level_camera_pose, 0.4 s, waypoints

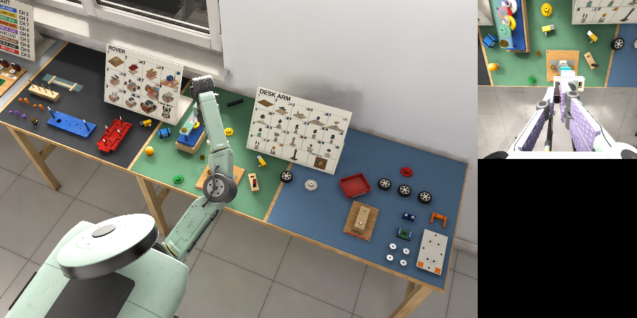R -160 1342 1077, -1 100 -1, 92 0 -40, 8. Base. Camera 1669, -3 82 57, 100 3 0
R460835519499600499592500460008 B500500500

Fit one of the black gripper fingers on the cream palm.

R460838519500600500591500459000
